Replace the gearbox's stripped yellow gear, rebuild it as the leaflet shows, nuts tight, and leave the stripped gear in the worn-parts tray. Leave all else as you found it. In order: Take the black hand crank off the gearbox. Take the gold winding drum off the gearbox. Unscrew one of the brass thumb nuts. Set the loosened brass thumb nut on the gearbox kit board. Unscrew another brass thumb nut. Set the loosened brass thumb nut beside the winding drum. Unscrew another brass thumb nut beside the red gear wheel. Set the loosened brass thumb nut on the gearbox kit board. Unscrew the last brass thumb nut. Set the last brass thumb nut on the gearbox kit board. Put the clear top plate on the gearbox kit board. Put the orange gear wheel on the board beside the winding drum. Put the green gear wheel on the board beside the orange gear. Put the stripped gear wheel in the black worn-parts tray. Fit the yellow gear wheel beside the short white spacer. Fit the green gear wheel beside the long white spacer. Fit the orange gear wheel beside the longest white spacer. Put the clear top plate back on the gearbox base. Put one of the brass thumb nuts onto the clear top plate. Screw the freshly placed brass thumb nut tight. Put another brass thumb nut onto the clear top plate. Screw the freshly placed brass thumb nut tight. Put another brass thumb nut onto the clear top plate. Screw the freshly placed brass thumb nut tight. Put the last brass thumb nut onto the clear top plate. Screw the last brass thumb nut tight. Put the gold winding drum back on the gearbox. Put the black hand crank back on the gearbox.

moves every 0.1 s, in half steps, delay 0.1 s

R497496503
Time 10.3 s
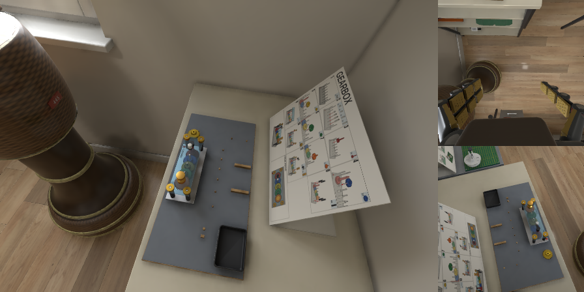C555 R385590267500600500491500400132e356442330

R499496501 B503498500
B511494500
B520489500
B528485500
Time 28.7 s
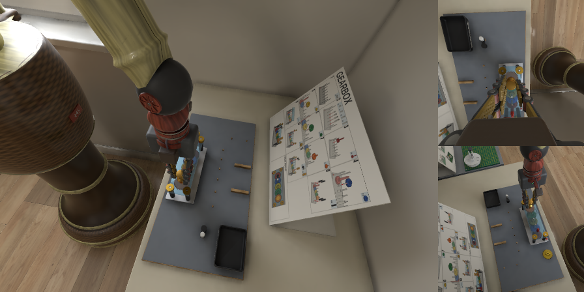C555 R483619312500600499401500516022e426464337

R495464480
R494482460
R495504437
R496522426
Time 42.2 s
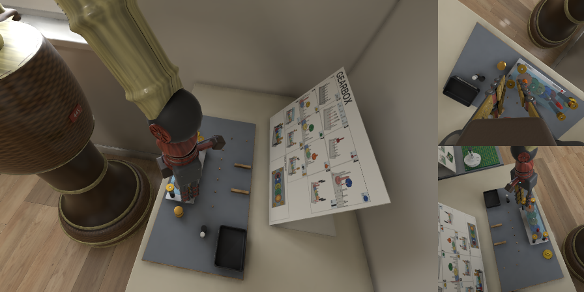C555 R487628304500600500474500597029e430474331

R499496501499568499500
R499496501499524499500
hold
hold
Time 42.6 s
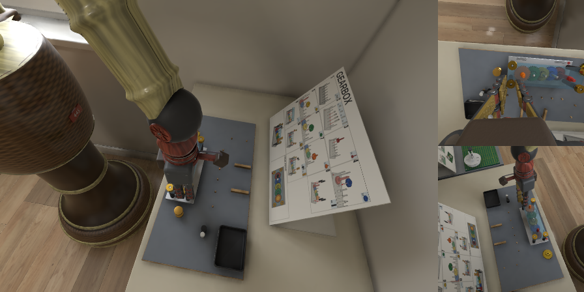C555 R487628304500600500505500600021e430474331

hold
R499496501500500500496
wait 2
R499496501500450500500
R499496501500400500500
R499496501501382499500
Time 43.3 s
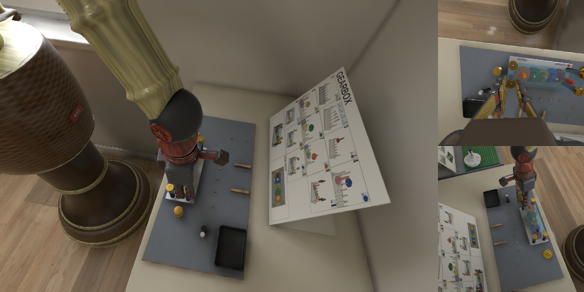C555 R487628304500600500479500598021e430474331

R499496501501382499500
R499496501500382500500
R499496501500382500500
R497496503501382499500
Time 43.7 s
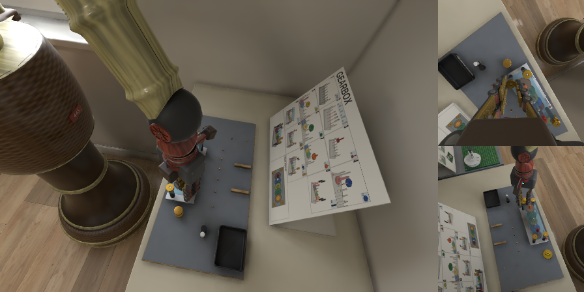C555 R487628304500600500411500545021e430474331

R497496503501382499500
R497496503500382500500
R497496503500380500515
R497496503500380500508
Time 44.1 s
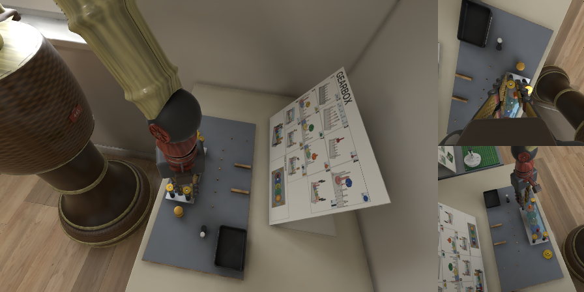C555 R487628304500600500409500459021e430474331

R497496503500398500500
R497496503500482500500
R497496503500570500500
R499496501500610500500
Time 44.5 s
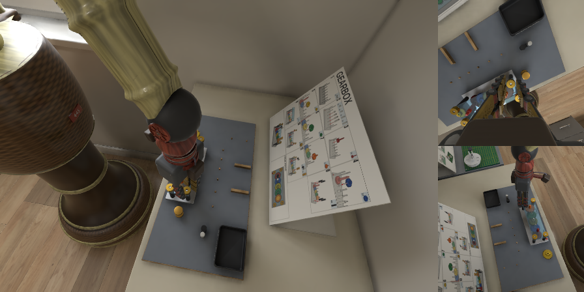C555 R487628304500600500431500428032e430474331

R499498501500618500500
R499498501499620501500
R497496503499620501500
R499496501500618500500
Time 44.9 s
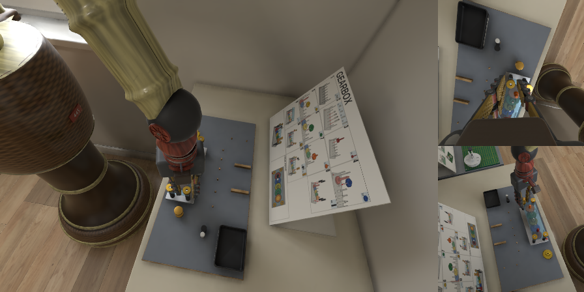C555 R487628304500600500400500508029e430474331

R499496501500618500500
R499496501499618499500
R500496503499618499489
R497496503500618500500
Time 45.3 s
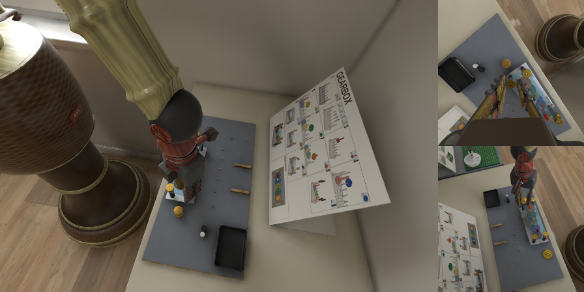C555 R487628304500600500444500583029e430474331

R497496503499602501500
R499496501499520501500
R499496501500430500500
R499498501501388499500
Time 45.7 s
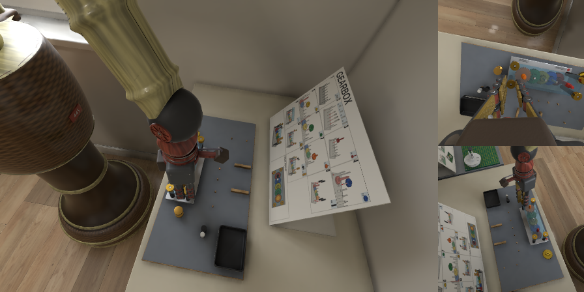C555 R487628304499600500479500598021e430474331

R499498501501382499495
R498496504500382500500
R498496504500382500500
R498496504501380499500
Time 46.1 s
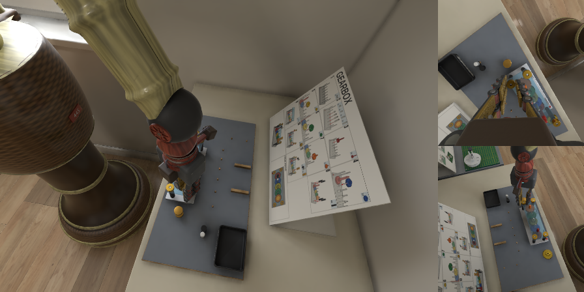C555 R487628304500600499411500546021e430474332

R497496503503380500500
R497496503501382501500
R496496504500382500514
R496496504500382500507
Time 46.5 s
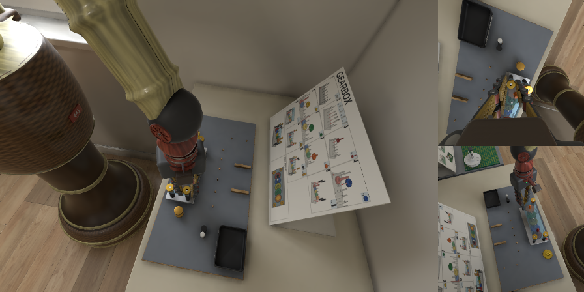C555 R487627304500600500409500459021e429474331

R496496504501398501500
R496498504501480501500
R499496501500570500500
R499496501500610500500
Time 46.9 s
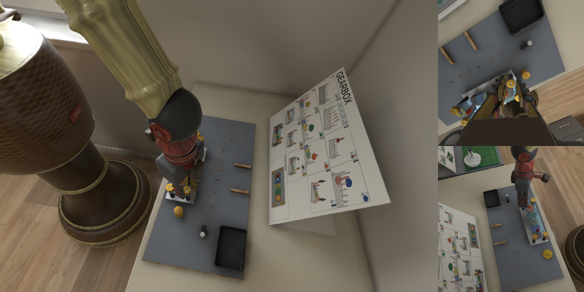C555 R487628304500600500431500427028e430474331

R499496501500618500500
R499498501499620501500
R499496501499620501500
R499496501499618499500
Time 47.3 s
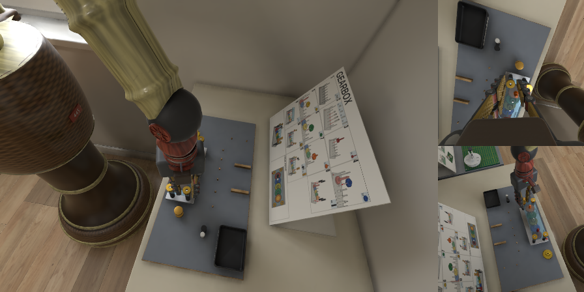C555 R487628304499600500400499508028e430474331

R499496501499618499500
R497496503500618500500
R499496501500618500489
R499496501499618501500
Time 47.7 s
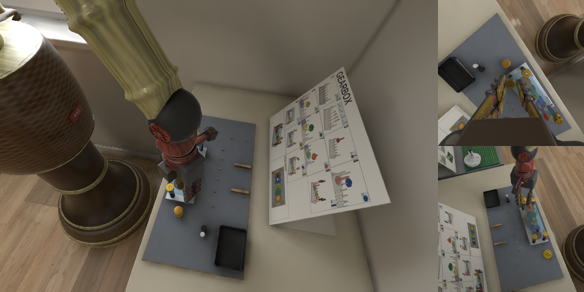C555 R487628304500600500444500583028e429474331

R499496501499602501500
R500496503499520499500
R500496503499430499500
R497496503500390500500
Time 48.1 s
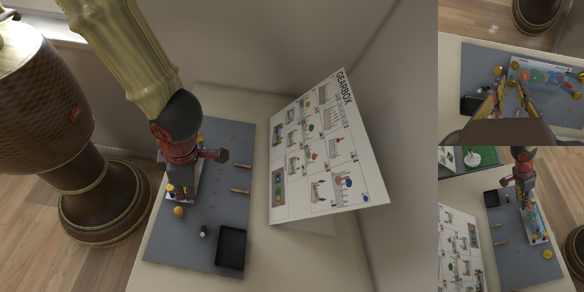C555 R487628304500600500479500598022e430474332

R499496501500382500500
R499496501501380499500
R499496501503380500500
R499496501500382500500
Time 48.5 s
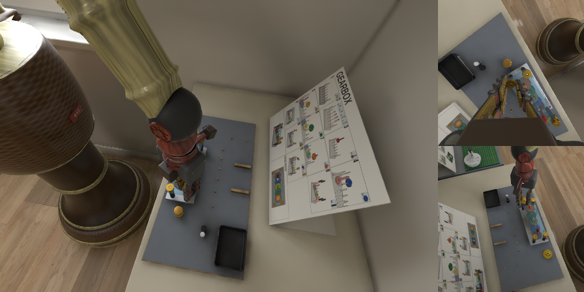C555 R487628304500600500411500545021e429474331

R497496503500382500500
R497496503500382500500
R497496503500382500515
R497496503500380500508
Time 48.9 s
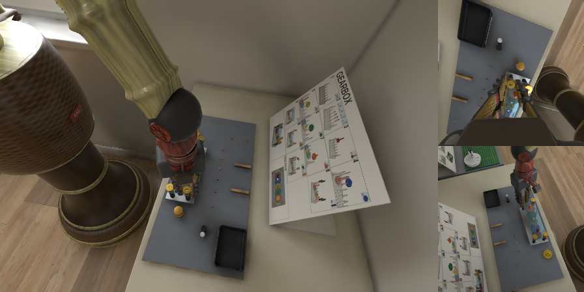C555 R487627304500600500409500459021e429474331

R497496503501396501500
R497496503501480501500
R499496501500570500500
R499496501499612499500
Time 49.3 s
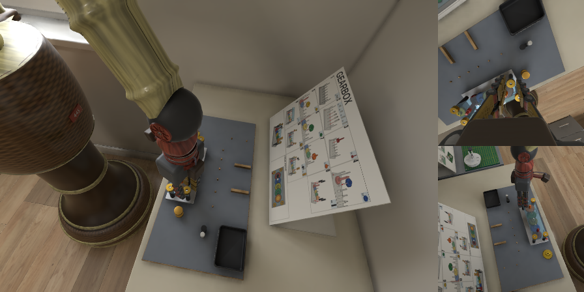C555 R487627304499600500431500427029e430474331

R499496501499620499500
R499496501500620500500
R499496501500618500500
R499498501499618501500
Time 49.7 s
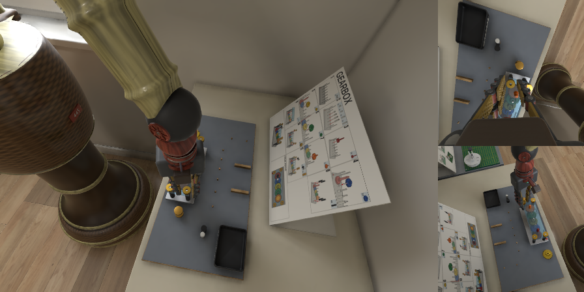C555 R487627304500600500400500508029e429474331

R499498501499618501500
R500496503499618499500
R497496503499618499489
R497496503500620500500
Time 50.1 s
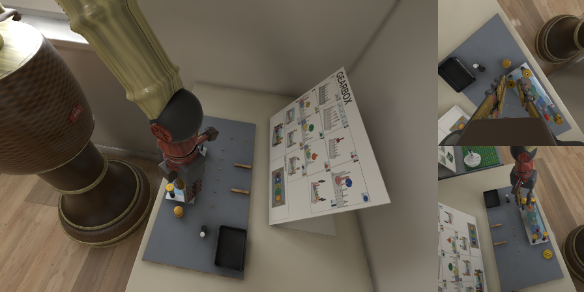C555 R487627304500600500444500583029e429474331

R499496501500612500500
R499496501500568500500
R499496501500524500500
hold
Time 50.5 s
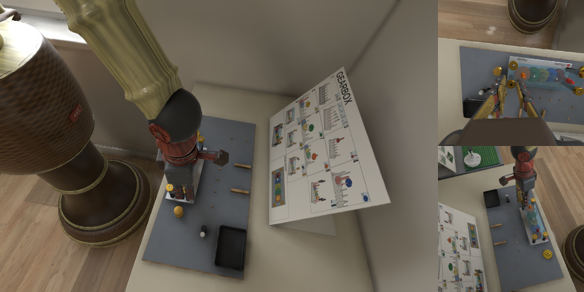C555 R487627304500600500505500600021e429474331

hold
R499496501497498500496
Re522496491
R499496501500500500500
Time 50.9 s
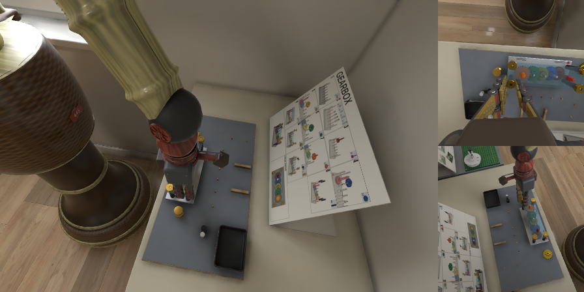C555 R487627304500600500505500600020e430474331

hold
hold
R499496501500450500500
R499496501500400500500
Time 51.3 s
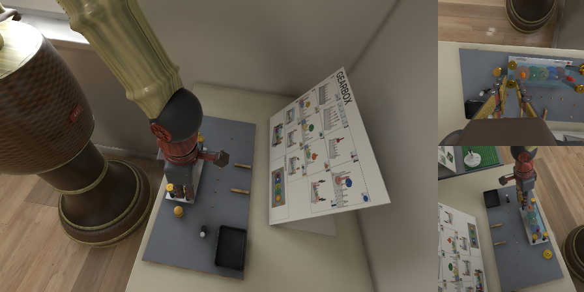C555 R487627304500600500500500600020e430474331

R499496501501382499500
R499496501501382499500
R499496501501382499500
R497496503500382500500
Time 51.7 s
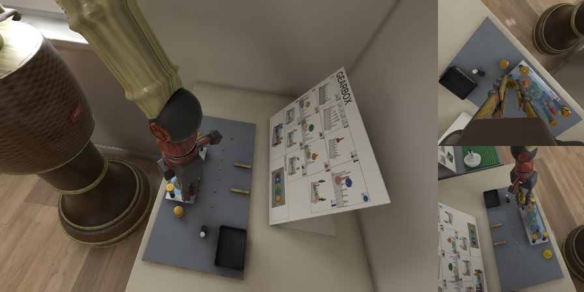C555 R487627304500600500423500564020e430474331

R497496503500382500500
R497496503500382500500
R497496503500382500500
R497496503501380501514
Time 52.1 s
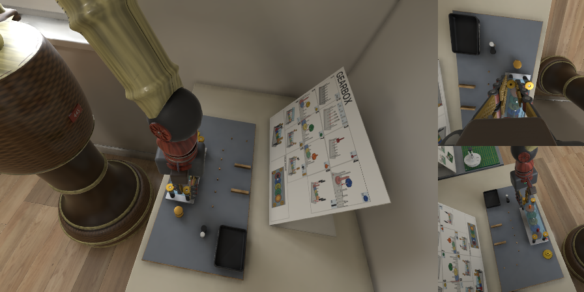C555 R487627304500600499402500480020e430474331

R497496503501380501508
R497496503501398499500
R497496503500482500500
R497496503500570500500
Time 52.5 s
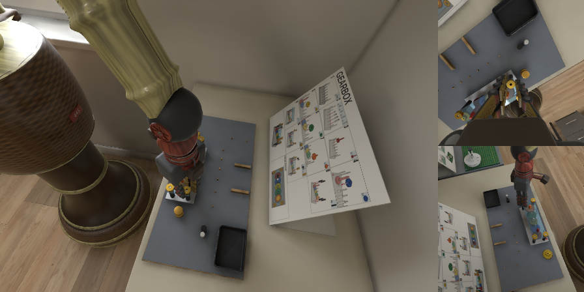C555 R487627304500600500442500418022e430474331

R500496503500610500500
R499496501500618500500
R499498501500620500500
R499498501500620500500
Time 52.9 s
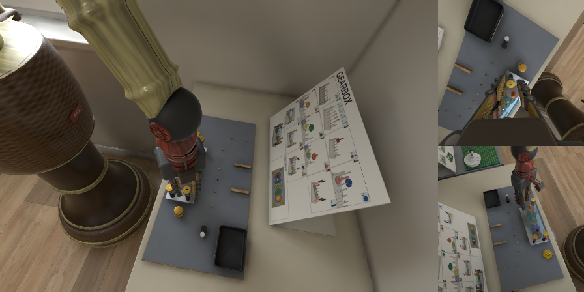C555 R487627304500600500401500485028e430474331

R499496501499618501500
R497496503499618501500
R497496503499618499500
R499496501499618499489
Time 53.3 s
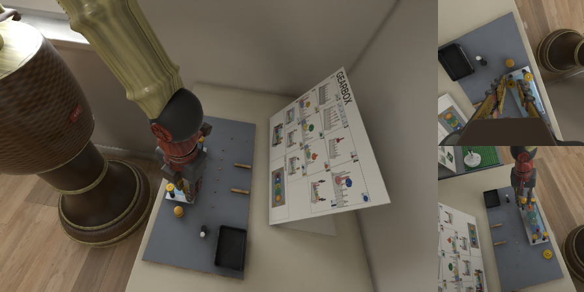C555 R487628304499600500427500568029e430474331

R499496501500618500500
R497496503500602500500
R499496501500520500500
R499496501500430500500
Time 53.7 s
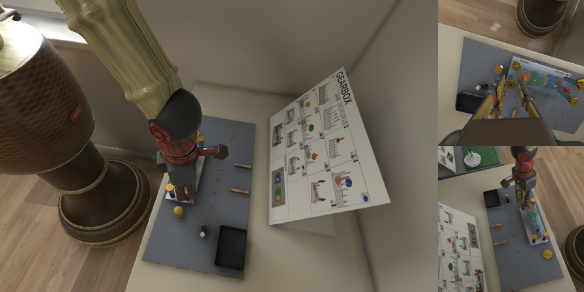C555 R487627304500600500493500600025e430474331

R499498501500388500500
R499498501500382500500
R499498501500382500496
R497498503501380499500
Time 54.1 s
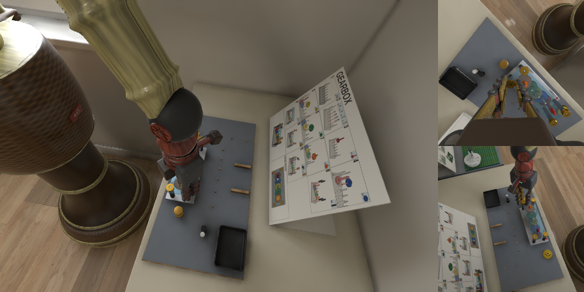C555 R487627304499600500423500564021e430474331

R497498503501380499500
R497498503500382500500
R497498503500382500500
R497498503500382500514
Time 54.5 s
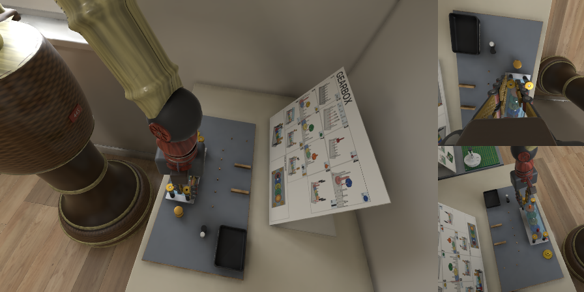C555 R487627304500600500402500480021e430474331

R497498503500382500508
R497498503501398501500
R497498503501480501500
R499496501500570500500
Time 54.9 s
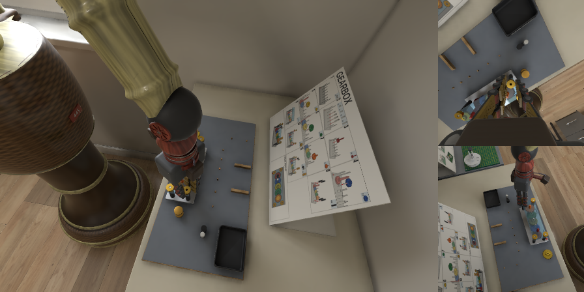C555 R486628304499600500442499418026e430474331

R499494501499612499500
R499494501499618499500
R499496501500618500500
R499496501500618500500
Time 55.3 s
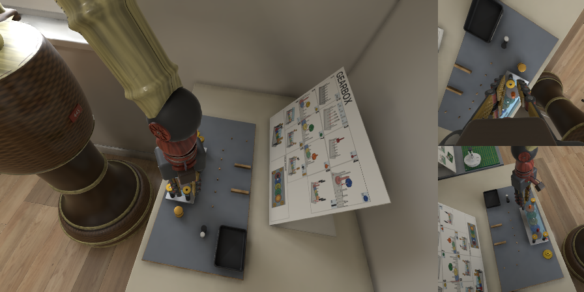C555 R487627304500600500401500485029e430474331

R499498501500618500500
R499496501499620501500
R497496503499620501500
R500496503499618499489
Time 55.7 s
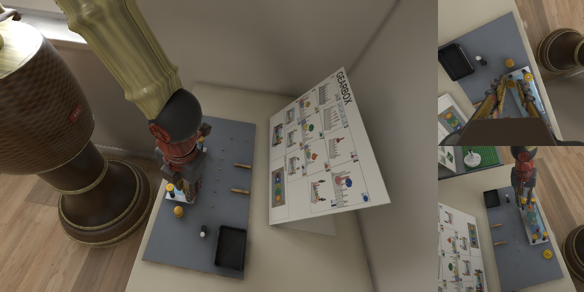C555 R487627304499600500427499568029e430474331

R500496503499618499500
R499496501500602500500
R497496503500518500500
R497498503500430500500
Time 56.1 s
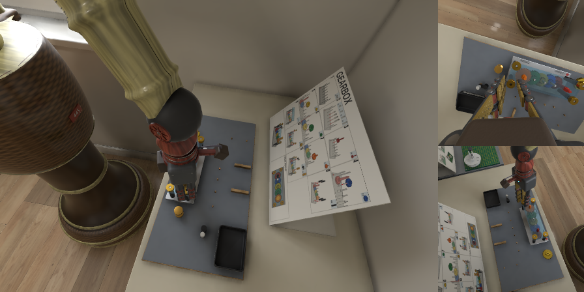C555 R487627304500600500493500600023e429474331

R499496501500390500500
R499496501500382500500
R497496503500380500496
R497496503501380499500
